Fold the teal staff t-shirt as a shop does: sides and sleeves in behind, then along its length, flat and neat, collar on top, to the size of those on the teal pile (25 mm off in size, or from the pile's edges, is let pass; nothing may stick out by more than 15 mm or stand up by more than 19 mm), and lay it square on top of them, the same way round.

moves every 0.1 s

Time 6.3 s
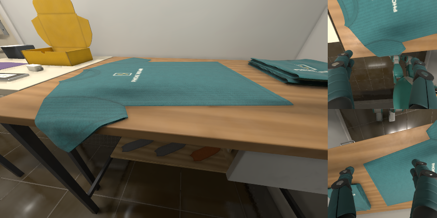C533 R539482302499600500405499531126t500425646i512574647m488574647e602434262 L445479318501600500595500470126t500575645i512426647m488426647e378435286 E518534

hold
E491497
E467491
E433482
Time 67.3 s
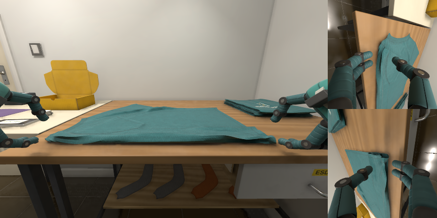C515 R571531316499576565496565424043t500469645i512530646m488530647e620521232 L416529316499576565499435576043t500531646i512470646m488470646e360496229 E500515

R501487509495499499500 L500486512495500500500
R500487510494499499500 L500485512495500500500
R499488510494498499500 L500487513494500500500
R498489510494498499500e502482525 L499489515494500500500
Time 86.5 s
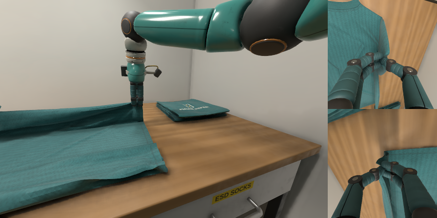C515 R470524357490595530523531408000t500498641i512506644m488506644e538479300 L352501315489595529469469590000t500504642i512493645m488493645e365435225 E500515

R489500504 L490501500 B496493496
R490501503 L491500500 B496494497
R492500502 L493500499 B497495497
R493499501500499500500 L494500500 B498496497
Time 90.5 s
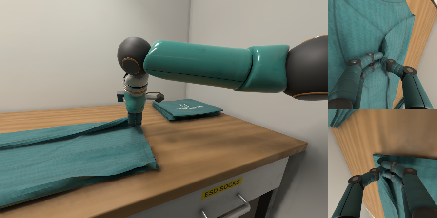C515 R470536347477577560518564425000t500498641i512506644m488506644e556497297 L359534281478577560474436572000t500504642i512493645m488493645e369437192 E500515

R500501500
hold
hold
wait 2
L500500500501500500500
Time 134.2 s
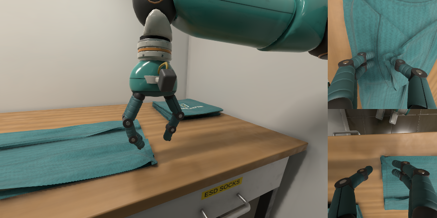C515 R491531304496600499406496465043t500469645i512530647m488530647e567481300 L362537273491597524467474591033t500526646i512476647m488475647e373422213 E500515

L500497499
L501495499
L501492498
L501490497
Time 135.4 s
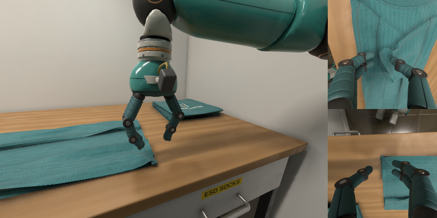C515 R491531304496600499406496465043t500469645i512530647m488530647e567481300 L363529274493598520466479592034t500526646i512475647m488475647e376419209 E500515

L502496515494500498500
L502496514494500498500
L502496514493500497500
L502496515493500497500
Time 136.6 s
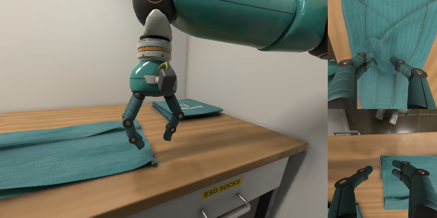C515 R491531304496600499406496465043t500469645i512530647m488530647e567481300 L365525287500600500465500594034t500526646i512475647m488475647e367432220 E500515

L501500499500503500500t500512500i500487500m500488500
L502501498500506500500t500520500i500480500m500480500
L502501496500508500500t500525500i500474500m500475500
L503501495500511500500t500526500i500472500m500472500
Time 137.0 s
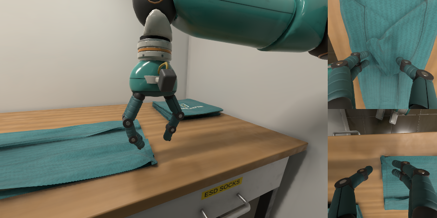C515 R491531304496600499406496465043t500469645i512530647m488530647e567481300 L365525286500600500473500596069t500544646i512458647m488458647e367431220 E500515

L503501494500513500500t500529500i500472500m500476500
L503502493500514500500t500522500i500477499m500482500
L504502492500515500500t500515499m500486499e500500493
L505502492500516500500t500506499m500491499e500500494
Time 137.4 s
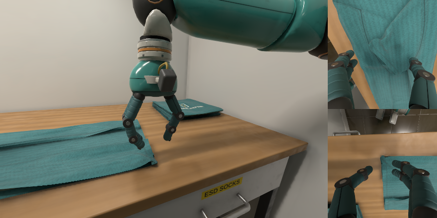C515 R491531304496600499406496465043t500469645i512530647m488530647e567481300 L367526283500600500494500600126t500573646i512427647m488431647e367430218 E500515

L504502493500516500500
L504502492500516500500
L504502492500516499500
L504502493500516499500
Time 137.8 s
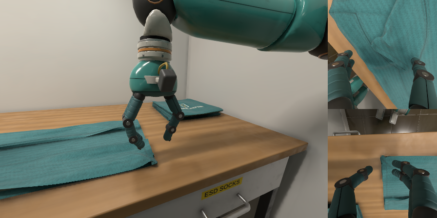C515 R491531304496600499406496465043t500469645i512530647m488530647e567481300 L368527279500600500519500598126t500576645i512426646m488426647e368429216 E500515

L504502493499516500500
L504502492499516500500
L504502492500516500500
L505502492500516500500
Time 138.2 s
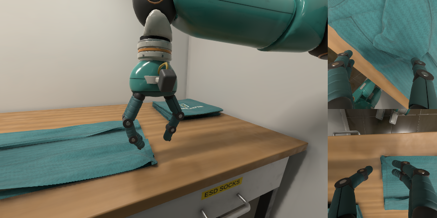C515 R491531304496600499406496465043t500469645i512530647m488530647e567481300 L370528276500600499542501591126t500576645i512426646m488426647e369427214 E500515

L504501493500515500500
L504502493500515500500
L504502493500516500500
L505502492500516500500
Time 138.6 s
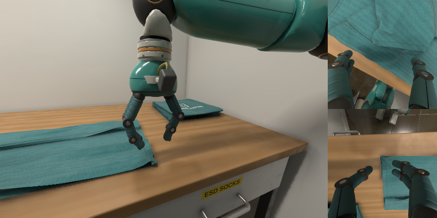C515 R491531304496600499406496465043t500469645i512530647m488530647e567481300 L372529273499600499562501578126t500576645i512426646m488426647e370426212 E500515

L504502492500516500500
L504502492500516500500
L504502493500516500500
L504501493500515499500
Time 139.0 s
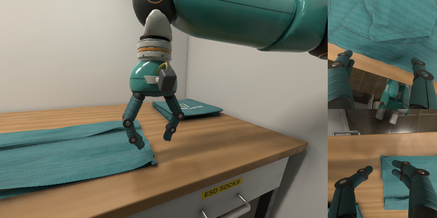C515 R491531304496600499406496465043t500469645i512530647m488530647e567481300 L374530270499600500580501561126t500576645i512426646m488426647e371425211 E500515

L504501493499514499500
L504502494500513500500
L503502495500512500500
L502501495500510500500
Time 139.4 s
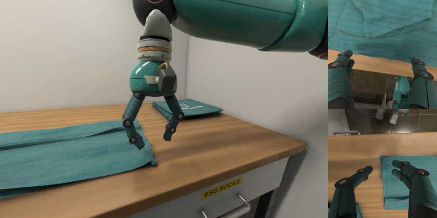C515 R491531304496600499406496465043t500469645i512530647m488530647e567481300 L376530267499600500590501543126t500576645i512426646m488426647e372424209 E500515

L502501496500508500500
L502501497500505500500e499502497
L501501498500503500500
L500503499
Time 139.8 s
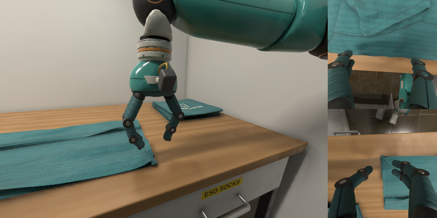C515 R491531304496600499406496465043t500469645i512530647m488530647e567481300 L376531265499600500594501535126t500576645i512426646m488426647e372424208 E500515

L500505500
L500508500
L500510500
L500511500
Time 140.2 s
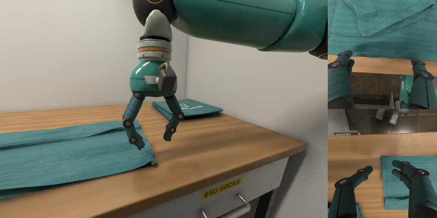C515 R491531304496600499406496465043t500469645i512530647m488530647e567481300 L376534265499600500594501535126t500576645i512426646m488426647e371426210 E500515

L500511500
L500510500
L500509500
L500508500
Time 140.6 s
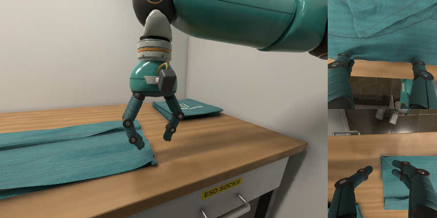C515 R491531304496600499406496465043t500469645i512530647m488530647e567481300 L376538265499600500594501535126t500576645i512426646m488426647e369428212 E500515

L500507500
L500505500
L500503500
L500502500t500499500
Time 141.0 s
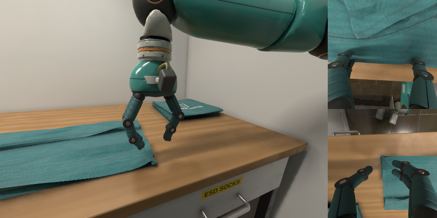C515 R491531304496600499406496465043t500469645i512530647m488530647e567481300 L376541265499600500594501535126t500576645i512426646m488426647e368429214 E500515

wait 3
Li500501501
hold
Lt500498501i500502501
L500502500
Li500502500
L500502499t500498501
L500502498
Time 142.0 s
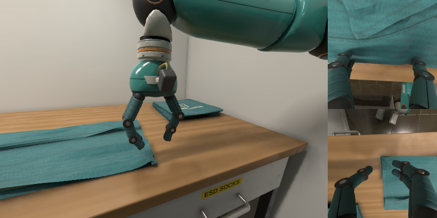C515 R491531304496600499406496465043t500469645i512530647m488530647e567481300 L376541266499600500594501535126t500576645i512425646m488426647e368429214 E500515

L501502497
L501502496
L501502495i500502501
L502502495t500498501
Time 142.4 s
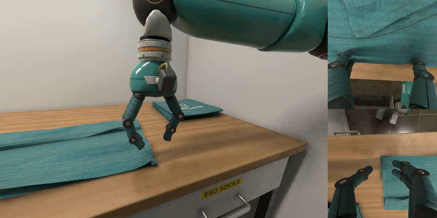C515 R491531304496600499406496465043t500469645i512530647m488530647e567481300 L377541264499600500594501535126t500575645i512426646m488426647e369428213 E500515

L502502495
L501502495
L501502494
L502502495i500503501
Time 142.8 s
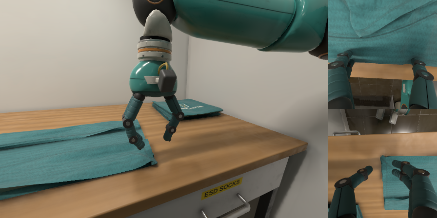C515 R491531304496600499406496465043t500469645i512530647m488530647e567481300 L377541263499600500594501535126t500575645i512426646m488426647e369427213 E500515

L501502496
L500502497t500498501
L500501497499500500500
L500499498
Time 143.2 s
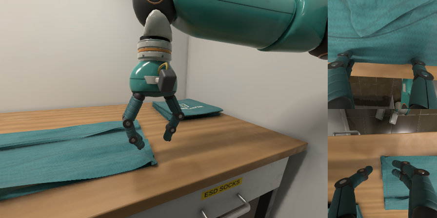C515 R491531304496600499406496465043t500469645i512530647m488530647e567481300 L377541262499600500594501535126t500575645i512426646m488426647e370427212 E500515

L500496499t500497501i500502501
L500491499
L500487500t500496500i500503501m500503500
L501486501t500494502i500505502m500506502
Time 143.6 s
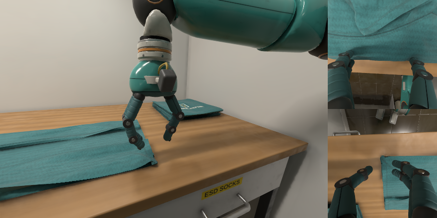C515 R491531304496600499406496465043t500469645i512530647m488530647e567481300 L378537262499600500594501535126t500572646i512428647m488427647e371425210 E500515

L501487503t500486504i500512503m500513504
L501488505t500474505i500521504m500521505
L502488507t500501497i500500498m500501498
L503489509i500495497
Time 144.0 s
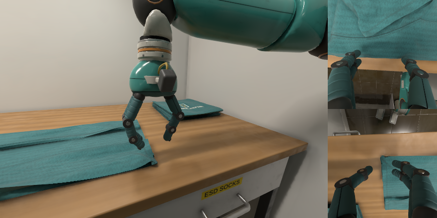C515 R491531304496600499406496465043t500469645i512530647m488530647e567481300 L378532264499600500594501535093t500554650i512443651m488443651e373423208 E500515

L503490511t500512495i500493496m500495496
L504491514t500501498i500499498
L505492514t500494499i500502499m500503499
L504494512t500494500i500504500m500504500
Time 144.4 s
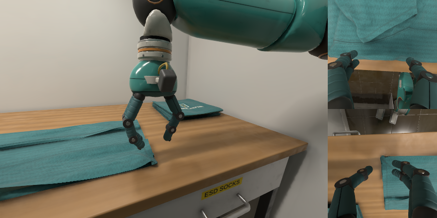C515 R491531304496600499406496465043t500469645i512530647m488530647e567481300 L380528269499600500594501535108t500563646i512437647m488438647e372425210 E500515

L503496508i500504500m500504500
L501498504t500497501m500503501
Lt500489501i500508501m500509501
L500500500t500501500i500501500m500502500
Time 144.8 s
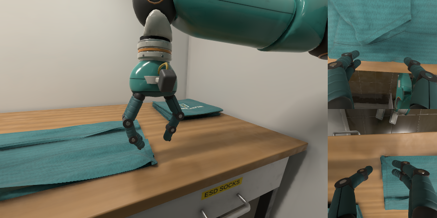C515 R491531304496600499406496465043t500469645i512530647m488530647e567481300 L381526271499600500594501535098t500557646i512442647m488443647e371425211 E500515

Lt500494501i500507501m500507501
L501500501t500506499i500498499m500497499
L502500503t500503499
L504499505t500503499i500498499m500498499e496506502
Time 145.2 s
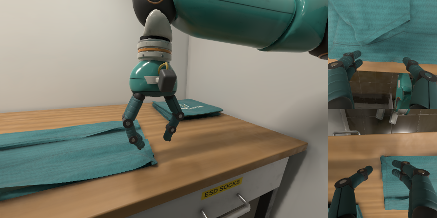C515 R491531304496600499406496465043t500469645i512530647m488530647e567481300 L381526272499600500594501535096t500558646i512444647m488445647e371426211 E500515

L507498510m500499500
L511497516t500498500
L515496522t500494500i500503500m500503500
L518496526t500496500i500504500m500503500
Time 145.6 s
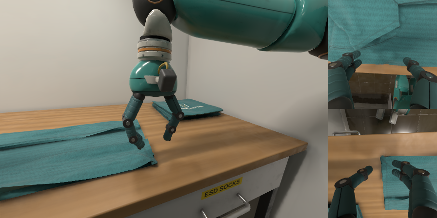C515 R491531304496600499406496465043t500469645i512530647m488530647e567481300 L386525278499600500594501535095t500556646i512444646m488444647e367431216 E500515

L521496530t500495500m500503500
L524496533t500488500i500510501m500509501
L526495535500501501500t500498500i500504500m500504500
L527495535i500505500m500504500
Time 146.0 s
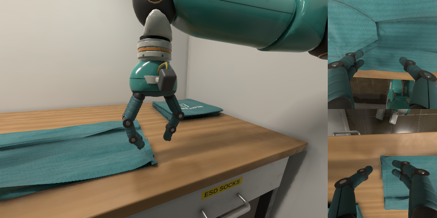C515 R491531304496600499406496465043t500469645i512530647m488530647e567481300 L396523292499600499594501534079t500547646i512451647m488451647e362445230 E500515

L527496536t500502500m500502500
L528497535i500504500m500504500
L529498534t500497500e510533545
Re500497501 L530499534t500496500i500505500m500504500
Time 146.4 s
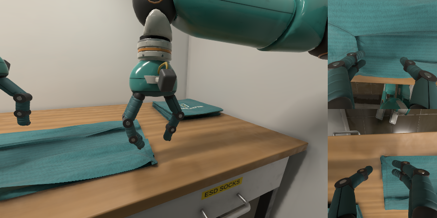C515 R491530304496600499406496465043t500469645i512530647m488530647e567481300 L408521308499600499594501534078t500549646i512454647m488454647e363462249 E500515

R500500501 L531500533t500496500m500504500
L531502532500500501500t500497500i500505500m500504500
R498502501 L531503531t500497500m500504500
R496503502 L533504531t500497500i500504500m500505500
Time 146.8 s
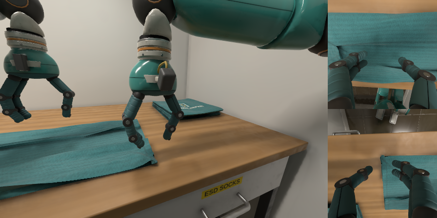C515 R490530305496600499406496465043t500469645i512530647m488530647e567480300 L422521322498600498594503534070t500545646i512459647m488458647e373472268 E500515

R495503503 L533506530501500501500t500496500i500503500
R495502503 L534507529t500496500i500504500m500505500
R495502503499500501500 L534507528t500495500
R495502503 L534508527t500495500i500504500m500504500
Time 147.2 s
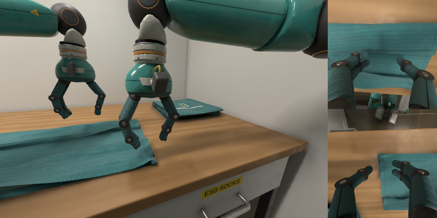C515 R488532306496600498406495465043t500469645i512530647m488530647e565480300 L437524335497600498594503534061t500541646i512463647m488463647e387477282 E500515

R496502503 L534509527500500501500t500495500
R496502503 L534509526t500495499i500504499m500504499
R496502502 L533508524t500487497i500511498m500511498
R496502502 L531508522t500498500i500501500m500502500
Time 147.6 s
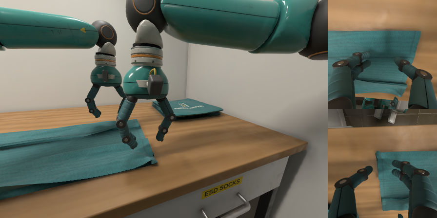C515 R486533307495600498406495466043t500469645i512530647m488530647e563481301 L452528346496600498594505534048t500533645i512468646m488468646e403479293 E500515

R496501502 L527508520501500501500t500493499i500505500m500505499
R496501502 L524507518t500502501i500499501m500499500
R497501502 L520506514
R498501501500500501500 L516505511t500502501m500499501
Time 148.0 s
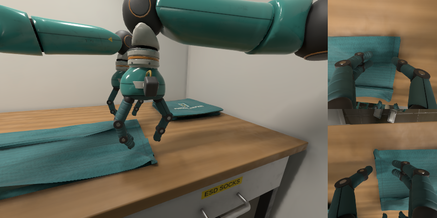C515 R485533308495600498406495466043t500469645i512530647m488530647e561481301 L462531354495600498594505535043t500531645i512470646m488471646e417479298 E500515

R499501500 L510503508
R499501500 L506502505
hold
L501501500500500500500
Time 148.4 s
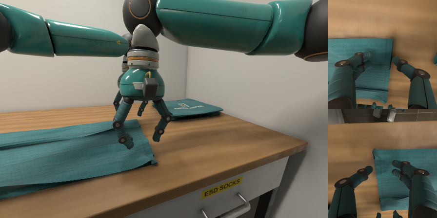C515 R484533308495600498406494466043t500469645i512530647m488530647e562481301 L465532356495600498594505534044t500532645i512470647m488470647e421479299 E500515

L500500500
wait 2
R500502500 L500502500
R500505500 L500505500
R500508500 L500508500
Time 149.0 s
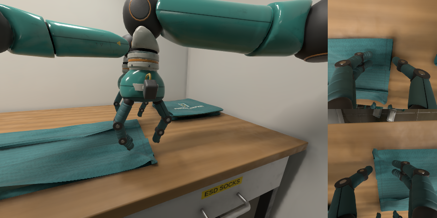C515 R484534308495600498406494466043t500469645i512530647m488530647e562482301 L465533356495600498594505535044t500532646i512470647m488470647e422480299 E500515

R500510500 L500509501
R500510500 L501509501
R500510500 L501509500
R500510500 L501509500
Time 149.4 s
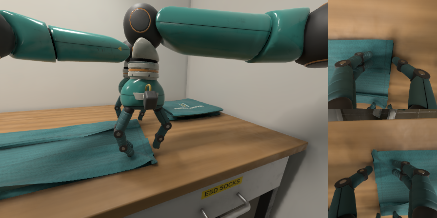C515 R484539308495600498406494465043t500469645i512530647m488530647e562484300 L466537356495600498594505535044t500532646i512470647m488470647e422482299 E500515

R500509500 L500508500
R500507501 L500507500
R500506501 L500506500
R501505500 L500505501
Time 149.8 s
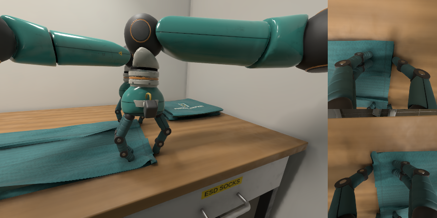C515 R484542308494600498406494465043t500469645i512529646m488529646e562486300 L466540356495600498594505535044t500532646i512470647m488470647e422483298 E500515

R501505500i500501500m500501500
L500503501
hold
Ri500501501
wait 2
R500505500t500505499i500496500m500496500 L499503500t500494499i500504499m500505499
R499505500t500513497i500491498m500491498 L498503500t500487497i500510498m500510498
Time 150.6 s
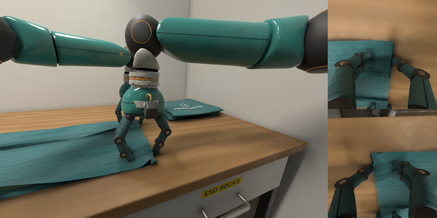C515 R484542308494600498406494465042t500469645i512529646m488529646e562486300 L466540357495600498594505534043t500531645i512470646m488470647e423483299 E500515

R498505500t500522493i500484496m500484496 L497503500t500479493i500516496m500517496
R499504500t500526490i500479494m500479494 L497502500t500474490i500521494m500522494
R499503500t500519493i500482496m500482495 L498502499t500481493i500518495m500518495
R499503499t500509498i500489498m500489498 Lt500491498i500511498m500511497
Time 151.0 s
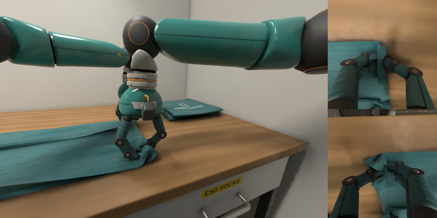C515 R483542308494600498406494465003t500493638i512513642m488512642e561487300 L464541356495600498594506535005t500508638i512486642m488486643e421483298 E500515

R499502499t500502502i500494500m500495500 L499501500t500498502i500505501m500506500
R499502499t500499502i500497501m500498501 L498501500t500500502i500503501m500503501
R498503499t500498502i500499501m500499501 L497501499t500501502i500502501m500502501
R498503499t500498502i500499501m500500501 L496502499
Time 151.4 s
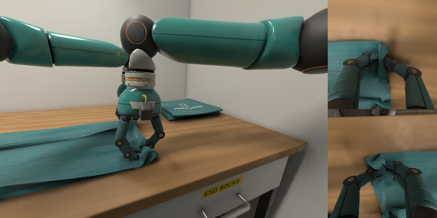C515 R482542308494600498406494466004t500490641i512512643m488511644e560486300 L464541356495600498594505534006t500510642i512487645m488487644e420483298 E500515

R497503499t500498502i500500501 Lt500501502i500501501
R497504498t500501501i500500501m500500501 L496503500t500500501i500501500
R498504498t500507498i500496499m500496499 L496503499t500496499i500503499m500504499
R498504499t500510497i500494499m500494499 L496503499t500492497i500505499m500506499
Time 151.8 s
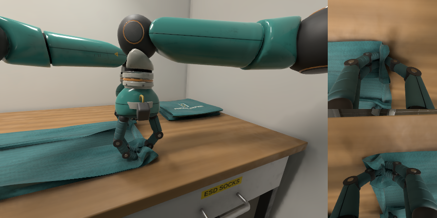C515 R481542308494600498406494466004t500489642i512511643m488510644e559486300 L463541356495600499594505534007t500512643i512489644m488489644e419483298 E500515

R497504499t500518491i500487495m500487495 Lt500483492i500511496m500512496
R497504498t500521489i500484494m500485494 L496502499t500477488i500517493m500517493
R497504499t500521488m500484493 L496503499t500477487i500517492m500517492
R498504499 L496503499t500477487i500517492m500517492
